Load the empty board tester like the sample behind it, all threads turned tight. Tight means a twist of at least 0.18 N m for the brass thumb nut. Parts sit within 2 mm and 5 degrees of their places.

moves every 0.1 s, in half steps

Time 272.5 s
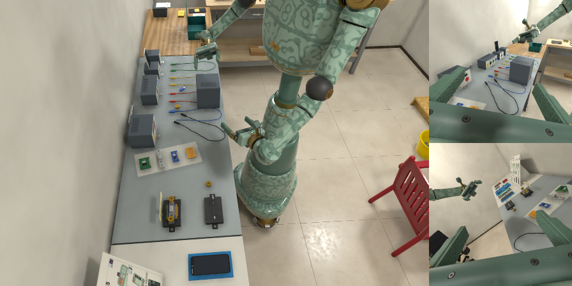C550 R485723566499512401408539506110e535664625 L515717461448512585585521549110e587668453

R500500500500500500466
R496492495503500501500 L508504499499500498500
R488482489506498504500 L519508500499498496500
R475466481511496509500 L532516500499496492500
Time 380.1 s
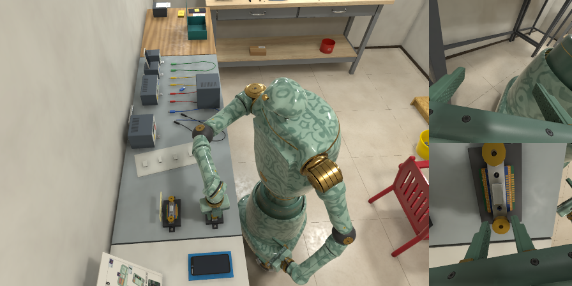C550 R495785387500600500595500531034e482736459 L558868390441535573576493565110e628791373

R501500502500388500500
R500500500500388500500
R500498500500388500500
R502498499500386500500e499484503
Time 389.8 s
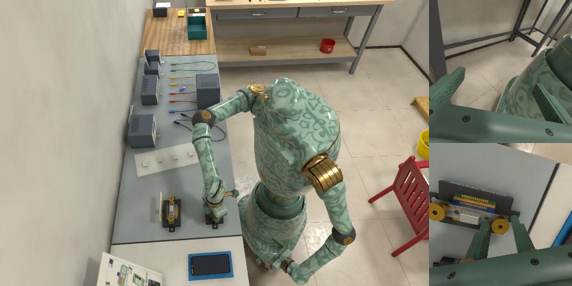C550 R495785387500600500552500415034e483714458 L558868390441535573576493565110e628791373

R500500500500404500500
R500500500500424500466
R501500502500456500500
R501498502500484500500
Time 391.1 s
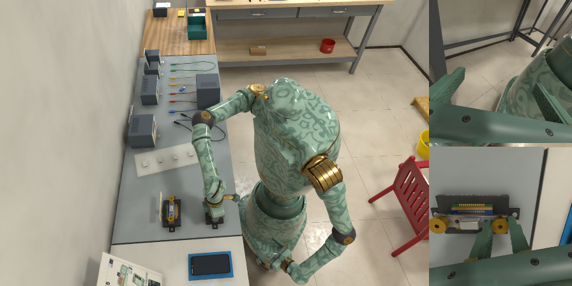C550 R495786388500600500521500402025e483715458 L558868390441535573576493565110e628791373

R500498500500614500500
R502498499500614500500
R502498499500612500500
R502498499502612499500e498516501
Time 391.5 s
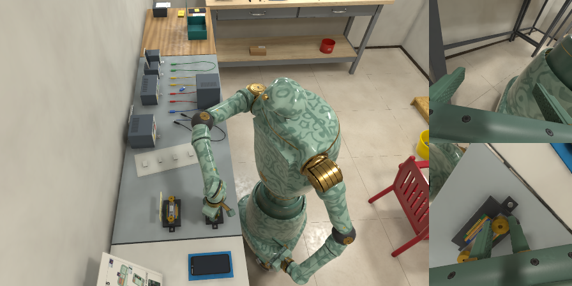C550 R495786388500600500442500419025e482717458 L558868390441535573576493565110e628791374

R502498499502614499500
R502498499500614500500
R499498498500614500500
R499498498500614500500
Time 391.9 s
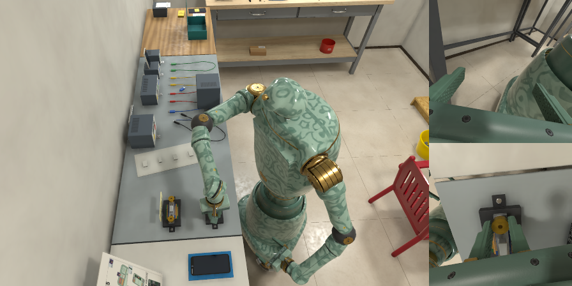C550 R495786388500600500402500479025e482720458 L558868390441535573576493565110e628791373

R499498498498612501500
R499498498498612501500
R499498498500614500500e497522503
R499498498500614500500
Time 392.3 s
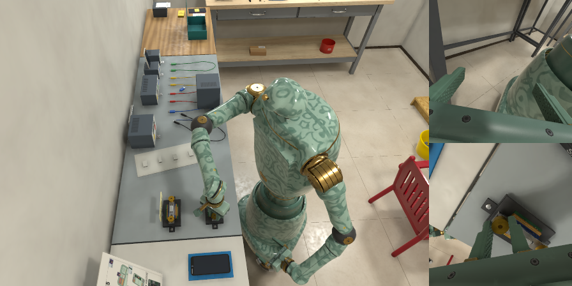C550 R496786388501600500425500566025e481723458 L559868390441535573576493565110e628791373

R499498498500612500500
R497498499500608500500
R497498499500584500500
R497498499501554502500
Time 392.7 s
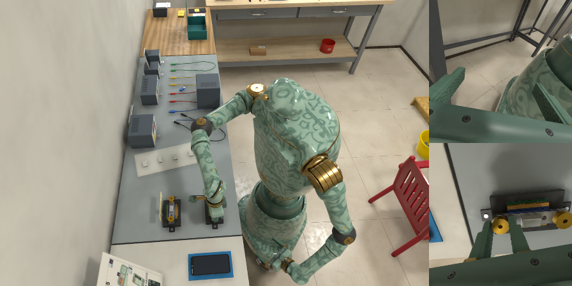C550 R496786388501600500484500599025e481727459 L559868390441535573576493565110e628791373

R497498499501540502500
R497498499500538500500
R497498499500538500500
R497498499500536500500
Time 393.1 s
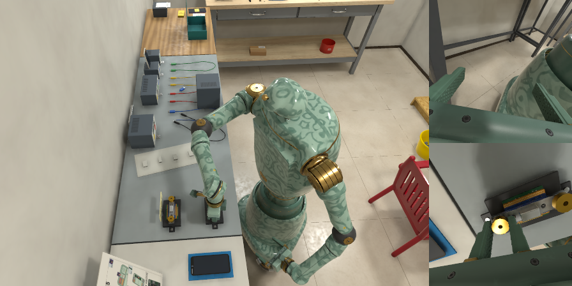C550 R496786388501600500512500599025e481728459 L559868390441535573576493565110e628791373

R497498499501536502500
R498498501501538502500
R498498501500538500500
R498498501500536500500
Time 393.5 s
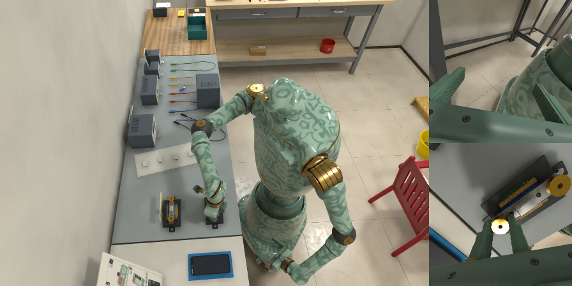C550 R496786387501600500535500594025e481729459 L558868390441535573576493565110e628791373

R498498501500536500500
R498498501500542500500e502514499
R498498501500568500500
R498498501500596500500
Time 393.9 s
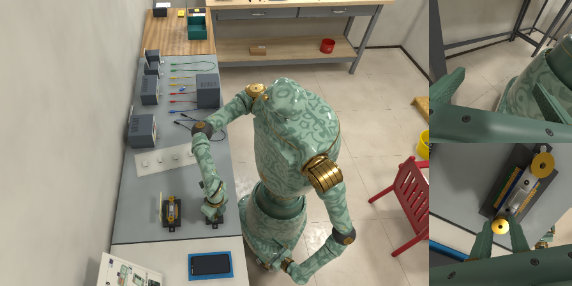C550 R496786387500600500573500568025e481732459 L559868390441535573576493565110e628791373

R498498501500610500500
R498498501502610499500
R498498501502596499500
R498498501500574500510
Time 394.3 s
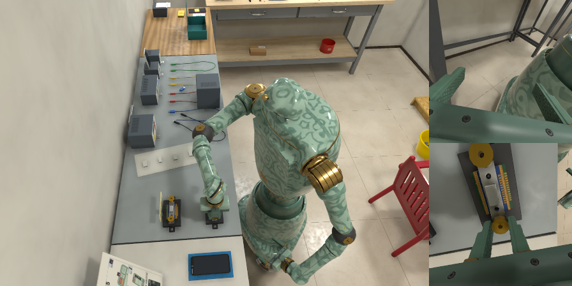C550 R495786387500600500600500501026e482736459 L558868390441535573576493565110e628791373

R498498501500516500508
R501500502500458500500
R503500501500418500500
R503500501500398500500
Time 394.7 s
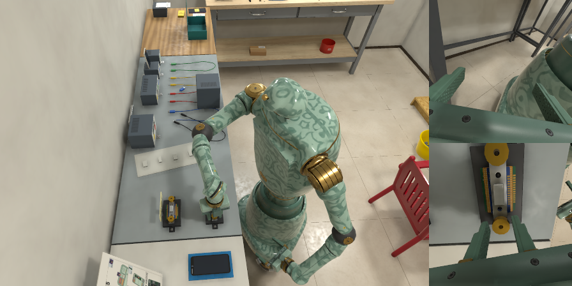C550 R495786387500600500594500535035e482735459 L558868390441535573576493565110e628791373

R500498500500390500500e498482501
R500498500500390500500
R501498502500390500500
R501500502500390500500
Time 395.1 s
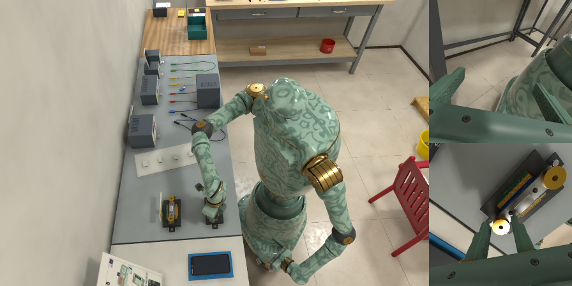C550 R495786388500600500539500592033e481730459 L558868390441535573576493565110e628791374

R500498500500390500500
R502498499500390500500
R503498501500390500500
R501500502499390498500
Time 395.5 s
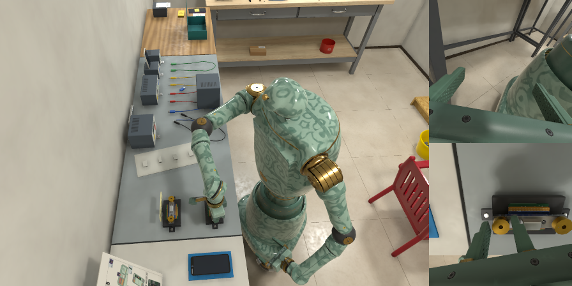C550 R495786387500600500470500595033e481726458 L558868390441535573576493565110e628791374

R500500500499390498500
R500498500498390501500
R501498502498390501500e499490498
R501498502500390500500
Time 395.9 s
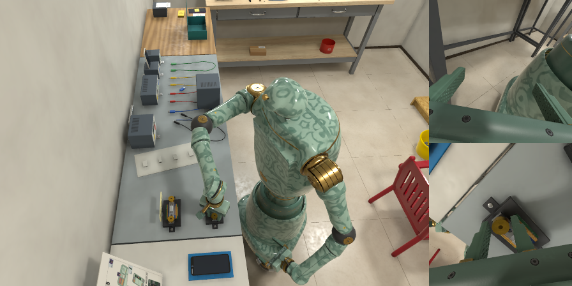C550 R495786388500600500406500534033e481722459 L559868390441535573576493565110e628791373

R500500500500390500500
R500498500500390500500
R500498500500390500500
R500498500500392500500
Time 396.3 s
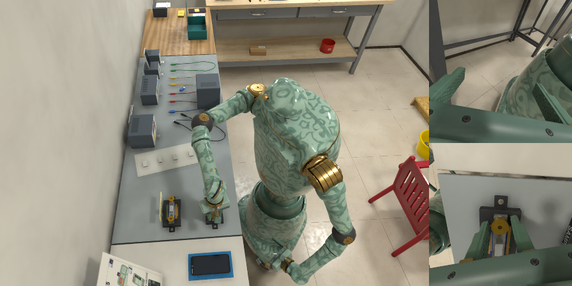C550 R495786387500600500410500455033e482719458 L558868390441535573576493565110e628791373

R501500502500406500500
R501498502499424498466
R500498500499456498500
R500500500500484500500
